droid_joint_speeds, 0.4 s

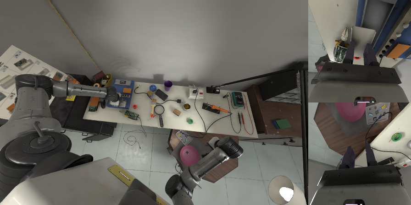R joints 3 -9 14 115 -11 -115 2, 384 -276 170, 0 0 -100, 35 94 0, 30. L joints 34 72 -83 104 57 -51 -21, 320 434 90, 0 0 -100, 90 43 0, 27. Torso joints 493. Base. Head 32 68. Camera 208 30 867, 32 20 -93, 53 -85 0

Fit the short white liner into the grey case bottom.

[0.00, 0.00, 0.00, 0.00, 0.00, 0.00, 0.00, 0.68, -0.02, -0.29, -0.07, 0.26, -0.39, -0.29, 0.32, 0.36, -0.001, 0.000, 0.000, 0.000, 0.00, 0.00]
